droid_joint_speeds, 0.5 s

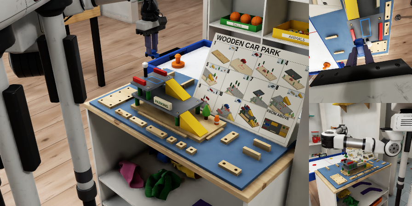R joints -19 96 81 104 -98 -98 39, 653 -266 238, 0 0 -100, -83 56 0, 21. Torso joints 666. Base. Camera -668 -538 757, 85 18 -49, 18 -98 -4

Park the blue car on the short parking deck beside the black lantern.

[0.03, -0.05, 0.01, 0.21, 0.03, 0.03, -0.18, 1.00, 0.001, 0.000, 0.000, 0.000]
